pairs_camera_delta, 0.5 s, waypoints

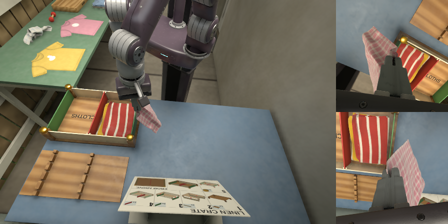R -158 -175 633, -7 54 84, 97 -17 19, 2. L -107 -21 537, -7 55 83, -97 17 -20, 2. Base. Camera 1644, 6 -55 -83

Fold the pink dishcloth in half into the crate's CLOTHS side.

R: position x=-6 y=+0 z=+0 rotation rx=-0.1 ry=+0.4 rz=-0.1 grip=-2 | L: position x=-6 y=+0 z=+0 rotation rx=-0.1 ry=+0.4 rz=-0.1 grip=-2 | base forward=+71 left=-113 turn_left=-11.4
